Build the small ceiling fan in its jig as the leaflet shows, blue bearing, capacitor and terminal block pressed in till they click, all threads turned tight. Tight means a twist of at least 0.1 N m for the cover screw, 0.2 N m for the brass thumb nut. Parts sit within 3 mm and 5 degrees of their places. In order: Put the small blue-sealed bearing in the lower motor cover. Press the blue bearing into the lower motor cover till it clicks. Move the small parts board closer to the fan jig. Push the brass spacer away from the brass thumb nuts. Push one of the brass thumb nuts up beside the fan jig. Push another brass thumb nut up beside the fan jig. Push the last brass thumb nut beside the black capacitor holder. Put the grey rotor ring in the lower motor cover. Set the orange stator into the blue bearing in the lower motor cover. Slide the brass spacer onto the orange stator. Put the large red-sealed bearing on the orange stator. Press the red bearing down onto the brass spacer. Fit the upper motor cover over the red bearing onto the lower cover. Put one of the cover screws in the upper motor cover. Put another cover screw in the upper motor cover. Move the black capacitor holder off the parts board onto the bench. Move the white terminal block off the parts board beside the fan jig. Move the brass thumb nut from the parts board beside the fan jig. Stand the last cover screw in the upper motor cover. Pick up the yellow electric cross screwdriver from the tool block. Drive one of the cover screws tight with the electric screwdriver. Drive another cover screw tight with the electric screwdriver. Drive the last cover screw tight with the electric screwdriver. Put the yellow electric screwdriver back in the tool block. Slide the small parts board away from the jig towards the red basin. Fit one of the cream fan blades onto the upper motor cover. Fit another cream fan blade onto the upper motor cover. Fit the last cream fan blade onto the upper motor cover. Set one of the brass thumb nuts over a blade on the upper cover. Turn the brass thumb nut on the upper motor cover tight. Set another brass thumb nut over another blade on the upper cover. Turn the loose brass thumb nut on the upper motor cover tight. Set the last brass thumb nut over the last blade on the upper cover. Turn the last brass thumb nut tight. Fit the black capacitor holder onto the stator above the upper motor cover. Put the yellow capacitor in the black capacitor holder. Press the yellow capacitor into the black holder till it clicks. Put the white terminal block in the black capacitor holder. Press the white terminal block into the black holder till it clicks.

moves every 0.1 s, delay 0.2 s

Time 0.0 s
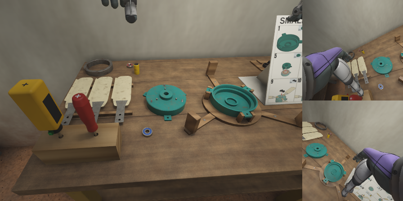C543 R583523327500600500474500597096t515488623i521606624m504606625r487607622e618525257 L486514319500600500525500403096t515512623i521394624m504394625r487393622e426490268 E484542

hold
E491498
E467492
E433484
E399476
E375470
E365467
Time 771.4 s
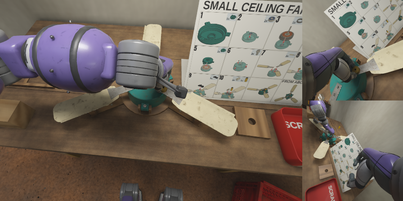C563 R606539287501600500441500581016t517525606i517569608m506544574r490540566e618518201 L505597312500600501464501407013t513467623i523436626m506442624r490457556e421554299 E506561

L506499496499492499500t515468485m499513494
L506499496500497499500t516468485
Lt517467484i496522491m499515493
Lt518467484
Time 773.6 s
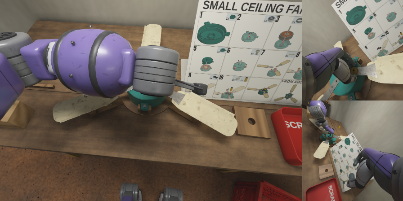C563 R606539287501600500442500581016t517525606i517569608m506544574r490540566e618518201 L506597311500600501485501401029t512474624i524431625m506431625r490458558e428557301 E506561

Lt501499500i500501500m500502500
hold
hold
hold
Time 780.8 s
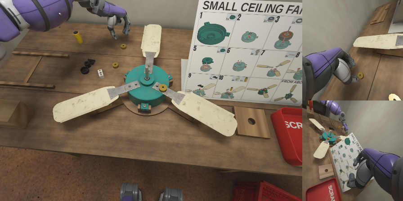C563 R606540287501600500441500581016t517525606i517569608m506544574r490540566e618518201 L466604381500600500430500428035t515478624i524429625m506428625r490460566e415544300 E506561

L500505500500499500500
hold
hold
hold
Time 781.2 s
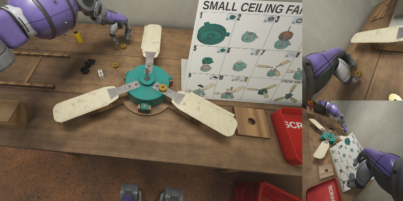C563 R606540287501600500442500581016t517525606i517569608m506544574r490540566e618518201 L466609382500600500431500428035t515478624i524429625m506428625r490460566e416548300 E506561

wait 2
L501506500
L501513500500501500500
L501516500
L500514500
L500512500
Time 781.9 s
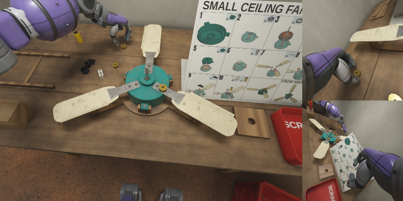C563 R606540287501600500442500581016t517525606i517569608m506544574r490540566e618518201 L466611381500600500431500428035t515478624i524429625m506428625r490460566e417549300 E506561

L500509500
L500505500
L500501500
hold
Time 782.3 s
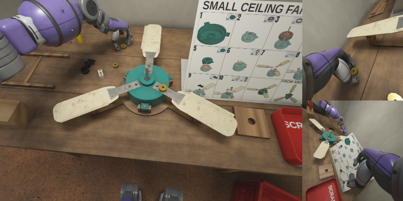C563 R606540287501600500441500581016t517525606i517569608m506544574r490540566e618518201 L466616381500600500430500428035t515478624i524429625m506428625r490460566e419552300 E506561

Lt500497500i500502500m500503500
Lt500492500i500508500m500509500
Lt500496500i500504500m500503500
Lt500493499i500503500m500503499r500500499
Lt501487497i499505499m500505498r500500497
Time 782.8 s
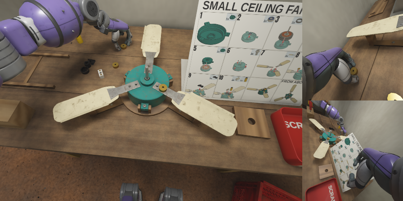C563 R606540287501600500442500581016t517525606i517569608m506544574r490540566e618518201 L466617381500600500430500428029t515476624i524431625m506432625r490460566e419552300 E506561

Lt501483495i499508498m500509497
Lr500500497
Li499508498m500508497r500500497
hold
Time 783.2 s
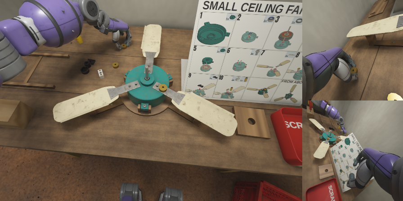C563 R606540287501600500442500581016t517525606i517569608m506544574r490540566e618518201 L466617381500600500430500428019t515469624i523435625m506435625r490460563e419552300 E506561

Lr500499497
Lr500499497
hold
Lt501486496r500499497
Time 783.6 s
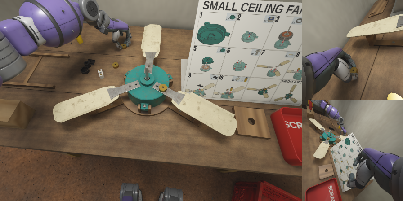C563 R606540287501600500441500581016t517525606i517569608m506544574r490540566e618518201 L466617381500600500430500428018t515469623i523436625m507435625r490460560e419552300 E506561

hold
L500496500
L500491500r500499499
L500482500e493488501
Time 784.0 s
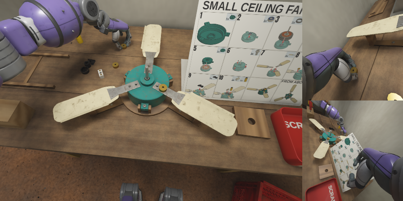C563 R606540287501600500441500581016t517525606i517569608m506544574r490540566e618518201 L466617381500600500430500428018t515469624i523436625m507435625r490458557e419552300 E506561

L501475499e491484501
L503465494500499500500
L508460487500498500500
L516465475500495500500
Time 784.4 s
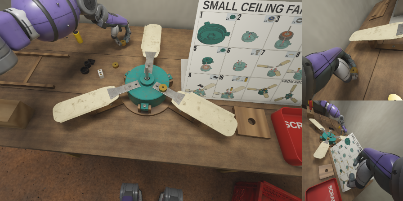C563 R606539287501600500442500581016t517525606i517569608m506544574r490540566e618518201 L466610381500600500430500428018t515469624i523436625m507435625r490457556e416548300 E506561

L523476464500494500500
L527482458500493500500
L527484458499493500500
L528485458499492500500e493490497
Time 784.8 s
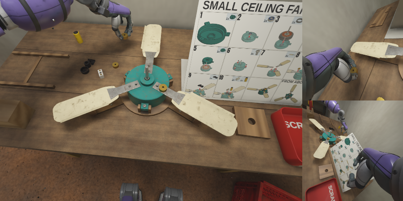C563 R606539287501600500441500581016t517525606i517569608m506544574r490540566e618518201 L472596372500600501435501424018t515469624i523436625m507435625r490457556e408541298 E506561

L528485458499492500500
L528485457499493499500
L528486458499493499500
L525495462500493500500
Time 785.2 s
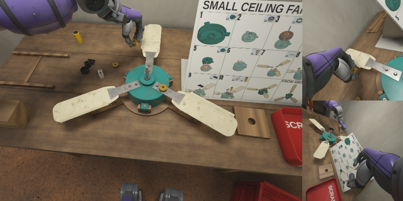C563 R606539287501600500441500581016t517525606i517569608m506544574r490540566e618518201 L483590354500600501443500418018t515469624i523436625m507435625r490457556e404537296 E506561

L522504467500494500500
L514513479
L506516491499499500500
L501512499
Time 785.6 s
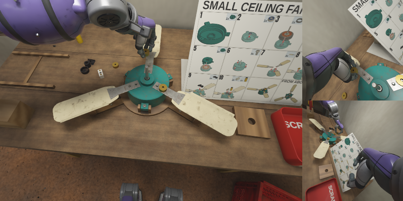C563 R606539287501600500441500581016t517525606i517569608m506544574r490540566e618518201 L493587338500600501451501413018t515469624i523436625m507435625r490457556e408538298 E506561

hold
hold
hold
hold
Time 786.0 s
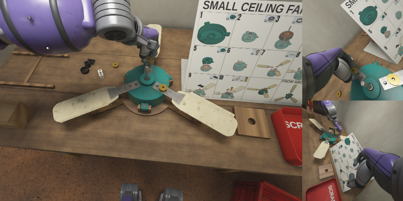C563 R606539287501600500441500581016t517525606i517569608m506544574r490540566e618518201 L495592336500600500452500412018t515469624i523436625m507435625r490457556e409541298 E506561

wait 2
L500505500e500499500
L500510500500499500500
L500510500
L500508500
L500505500
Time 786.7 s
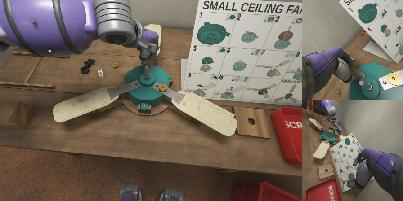C563 R606540287501600500442500581016t517525606i517569608m506544574r490540566e618518201 L495595336500600500453500412018t515469624i523436625m507435625r490457556e409541298 E506561

L500505499
hold
hold
L500501500
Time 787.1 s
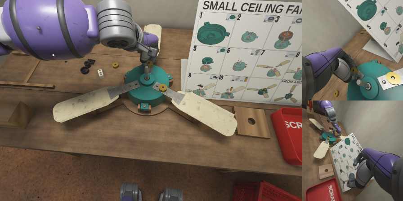C563 R606540287501600500442500581016t517525606i517569608m506544574r490540566e618518201 L495597336500600500453500412018t515469624i524436625m507436624r490457556e409542298 E506561

hold
L500501500500502500500t501485495
L499500500500512500500t501484495i499508497m499508497
L499499501500524500500
L499499501499534500500e489487496
L499499500499540500500e493482499
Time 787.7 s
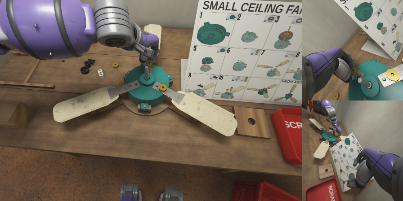C563 R606540287501600500441500581016t517525606i517569608m506544574r490540566e618518201 L495596336500600500444500417018t516469624i524436625m506436624r490457556e408542297 E506561

L499499501500542500500
L500499501501540499500
L500499501500541499500
L500499501500544500500
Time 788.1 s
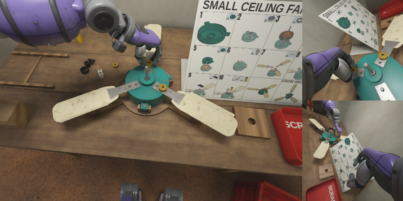C563 R606539286501600500442500581016t517525606i517569608m506544574r490540566e618518201 L495596336500600500408500460018t516468624i524435625m506436624r490457556e405536297 E506561

L500499501500547500500
L500499500500549500500t499484495i499509498e534508515
L500499500500551500500
L501499500500550500500
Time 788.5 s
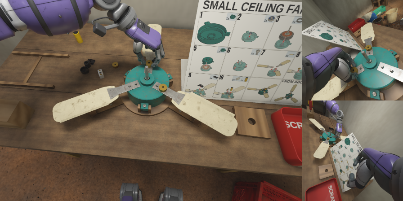C563 R606539286501600500442500581016t517525606i517569608m506544574r490540566e618518201 L495596336500600500403500522018t516468624i524435625m506436624r490457556e412540300 E506561

L501499500500551500500e551497515
L500499500501550500500e551490513
L500499500501551501500
L501499500501550501500
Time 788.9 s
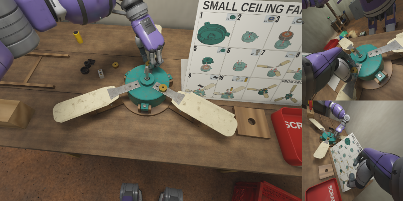C563 R606539287501600500442500581016t517525606i517569608m506544574r490540566e618518201 L495596336501600500441501581018t515469624i524436625m506436624r490457556e431541306 E506561

L501499500501550501500e547492501
L500499499501543501500
L500499499501533501500t500487496i499506498m500505498
L500499500501518501500t500495499i500502500m500502500
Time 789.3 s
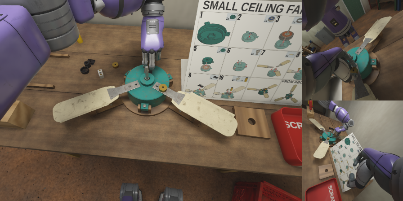C563 R606539286501600500442500581016t517525606i517569608m506544574r490540566e618518201 L495596336501600500508500600018t515469624i524437625m506437624r490457556e451538308 E506561

Lt499500500i500499500m500499500
Lt499501500i500498500m500498500
Lt499501500i500498500m500498500
Lt500501500i500497500m500497500
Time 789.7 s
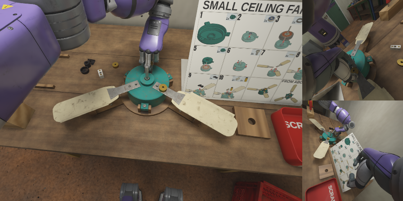C563 R606539287501600500441500581016t517525606i517569608m506544574r490540566e618518201 L495596336501600500530500595020t516471625i525436625m506436625r490457556e458537308 E506561

Lt500502499i500497500m500497500
Lm500498500
Lt500502500r500501502
Lt500502500i499499500m500499500r500501505
Lr501503506
